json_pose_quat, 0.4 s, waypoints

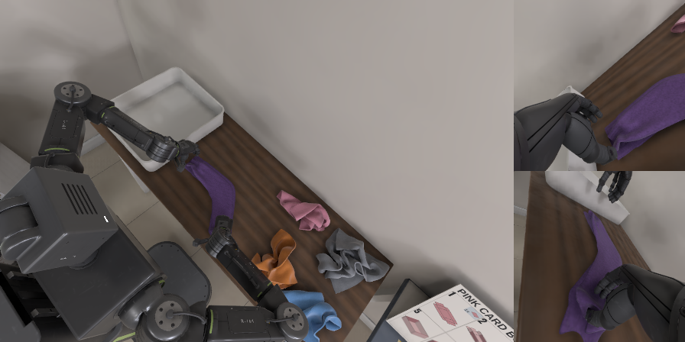R 353 -75 815, -2 -2 -100, 76 65 -3, 27, tips 13 19 104, 18 59 105, 3 60 105, -10 60 103, -23 61 92. L 441 194 905, 0 0 -100, -99 -10 0, 50, tips 12 -8 105, 18 -71 105, 3 -70 105, -10 -71 102, -24 -73 92. Base. Camera 180 -265 1828, 40 24 -89, 69 -71 13
{"right": {"position": [0.353, -0.075, 0.815], "rotation": [0.007, -0.421, -0.907, 0.015], "gripper": 0.027, "thumb": [0.013, 0.019, 0.104], "index": [0.018, 0.059, 0.105], "middle": [0.003, 0.060, 0.105], "ring": [-0.010, 0.060, 0.103], "little": [-0.023, 0.061, 0.092]}, "left": {"position": [0.441, 0.194, 0.905], "rotation": [0.000, -0.742, 0.670, 0.002], "gripper": 0.050, "thumb": [0.012, -0.008, 0.105], "index": [0.018, -0.071, 0.105], "middle": [0.003, -0.070, 0.105], "ring": [-0.010, -0.071, 0.102], "little": [-0.024, -0.073, 0.092]}, "base": [0.000, 0.000, 0.000]}

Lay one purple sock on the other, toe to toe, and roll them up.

{"right": {"position": [0.350, -0.078, 0.814], "rotation": [0.008, -0.421, -0.907, 0.016], "gripper": 0.041, "thumb": [0.013, 0.013, 0.104], "index": [0.018, 0.069, 0.105], "middle": [0.003, 0.068, 0.105], "ring": [-0.010, 0.066, 0.103], "little": [-0.023, 0.068, 0.092]}, "left": {"middle": [0.003, -0.071, 0.105], "little": [-0.023, -0.072, 0.092]}}
